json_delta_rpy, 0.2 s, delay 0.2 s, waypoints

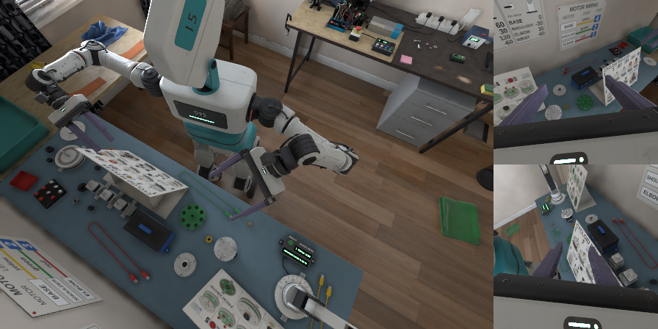R 352 -306 392, 32 71 -63, 68 -63 -36, 57. L 422 201 484, 49 -65 -58, -69 -70 20, 128. Base. Camera 584 310 1100, -40 -12 -91, -31 95 1

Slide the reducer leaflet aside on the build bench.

{"right": {"position": {"x": 37.7, "y": -19.4, "z": -40.0}, "rotation": {"roll": 3.2, "pitch": 2.3, "yaw": 13.3}, "grip": 0.28}, "left": {"position": {"x": 1.0, "y": -0.4, "z": -0.2}}}
